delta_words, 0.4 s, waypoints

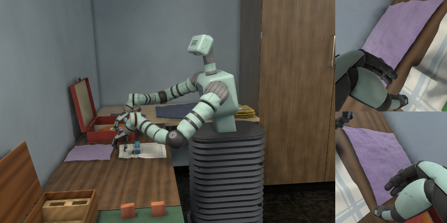R -296 525 1774, 2 100 -1, -88 1 -47, 29, tips 13 19 105, 18 60 105, 3 60 105. L -276 577 1579, 0 100 0, 97 0 -23, 29, tips 12 -19 105, 17 -60 105, 4 -61 105. Base. Camera 625, -1 23 97, 100 3 0

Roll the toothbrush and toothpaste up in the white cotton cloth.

R left 2 down 65 near 12 cw 4 open 1t500500500i500501500m500500500 L left 7 down 7 away 4 cw 3t500500500i500500500m500501500 B500500500
